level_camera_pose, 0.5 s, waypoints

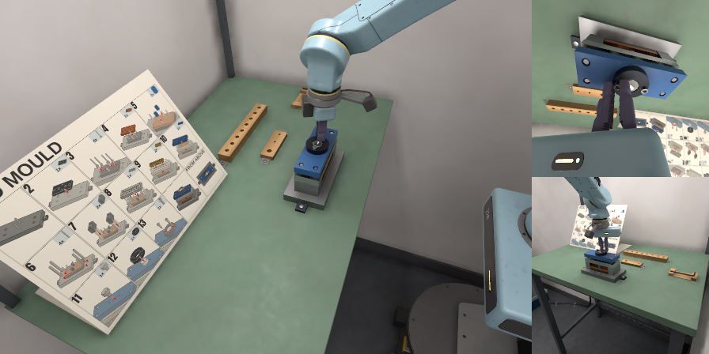R 94 447 564, 0 100 0, 5 0 -100, 9. Camera 570, -5 71 70, 100 6 0
R524612391500600500505500400009

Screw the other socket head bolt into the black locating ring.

R522612391500600500412500452006
